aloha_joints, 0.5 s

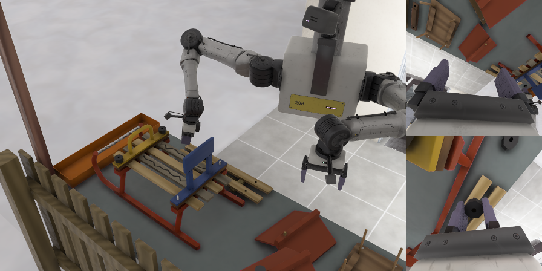R joints 81 117 -115 136 -126 66 -79, 181 -528 131, 7 -21 -98, -95 -31 0, 32. L joints 109 16 -95 71 107 -97 55, 599 63 436, 0 0 -100, 0 -100 0, 94. Torso joints 343. Base. Camera 1547 32 1298, -74 -26 -62, -32 95 -2
[1.909, 0.282, -1.655, 1.232, 1.874, -1.688, 0.954, 1.00, 1.406, 2.045, -2.010, 2.379, -2.205, 1.151, -1.375, 0.34, 0.343, 0.000, 0.000, 0.000]

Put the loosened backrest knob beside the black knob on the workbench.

[1.910, 0.281, -1.654, 1.230, 1.874, -1.690, 0.953, 1.00, 1.475, 2.146, -2.251, 2.190, -2.323, 1.049, -1.058, 0.25, 0.343, 0.000, 0.000, 0.000]
